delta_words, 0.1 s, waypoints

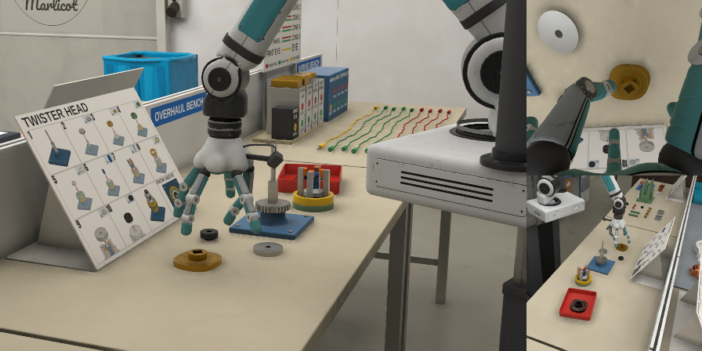R -70 408 1338, -3 100 -1, -97 -3 -23, 108, tips 0 -10 147, 113 -36 129, 52 71 147, -52 72 147, -112 -36 129. Camera 490, 0 24 97, 100 -1 0

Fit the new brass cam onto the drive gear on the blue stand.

R down 40 ccw 3 close 1t500500500i501500500m500500500r500500500l500500500
